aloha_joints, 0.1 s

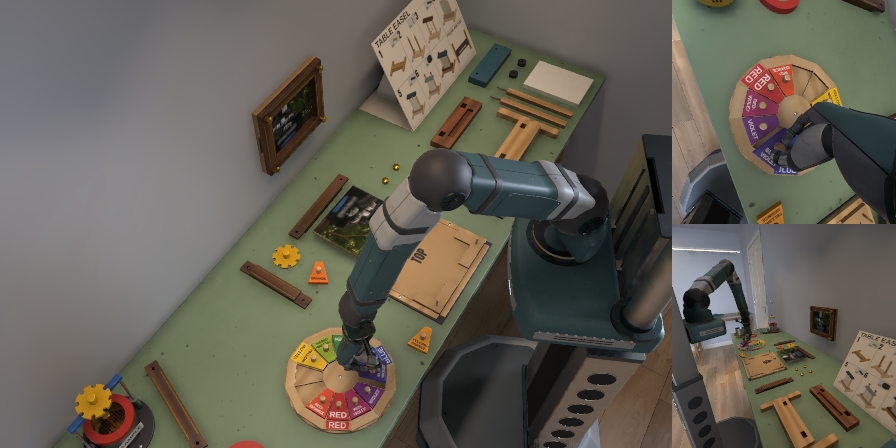R joints -26 52 111 17 22, 412 199 68, -60 -4 -80, 80 5 -60, 0, tips 17 40 123, 18 62 109, 6 44 74. Torso joints 765. Base. Camera 362 811 1424, 11 -59 -80, -99 -14 -3
[-0.449, 0.899, 1.942, 0.302, 0.386, 0.00, 0.017, 0.040, 0.123, 0.018, 0.062, 0.109, 0.006, 0.044, 0.074, 0.765, 0.000, 0.000, 0.000]

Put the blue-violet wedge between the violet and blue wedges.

[-0.449, 0.941, 1.924, 0.276, 0.404, 0.00, 0.018, 0.046, 0.122, 0.018, 0.060, 0.108, 0.006, 0.044, 0.074, 0.765, 0.000, 0.000, 0.000]
